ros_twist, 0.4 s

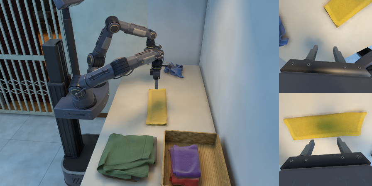R 541 -14 183, 0 0 -100, 4 -100 0, 72. L 480 296 212, 0 0 -100, -64 -77 0, 50. Base. Camera 586 -1425 973, -10 85 -52, 99 11 -1

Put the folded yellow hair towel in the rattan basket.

right_twist: {linear: {x: 0.009, y: 0.008, z: -0.174}, angular: {x: 0.00, y: 0.00, z: 0.00}}
right_gripper: {position: 0.072}
left_twist: {linear: {x: 0.000, y: 0.000, z: 0.000}, angular: {x: 0.00, y: 0.00, z: 0.00}}
left_gripper: {position: 0.050}
cmd_vel: {linear: {x: 0.000, y: 0.000}, angular: {z: 0.000}}
